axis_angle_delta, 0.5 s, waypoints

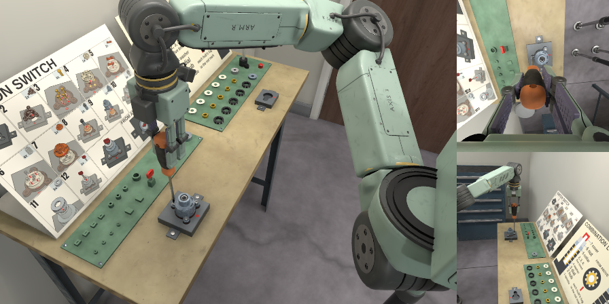R 640 -25 1017, 0 -1 -100, -99 11 0, 30. Base. Camera 359 332 1457, 28 -65 -71, -90 -43 4

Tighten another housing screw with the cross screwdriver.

position: -0.1 0.0 0.1; rotation: 0.00 0.00 1.00 63.4; gripper: 2.1
base: 0.0 0.0 0.0
